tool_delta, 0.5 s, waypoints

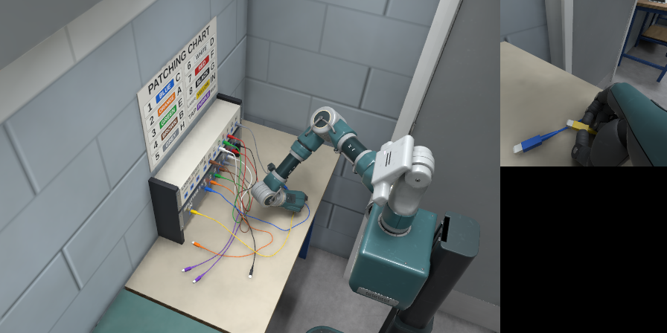R 220 1348 1124, 12 85 52, 99 -7 -11, 0, tips 18 35 105, 18 57 108, 6 43 73, -9 40 65, -21 39 59. Base. Camera 1345, 3 72 69, 100 -4 0

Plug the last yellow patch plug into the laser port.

R498501501500500500500t500503499i501495498m500500494r499500494l500501495 B500500500
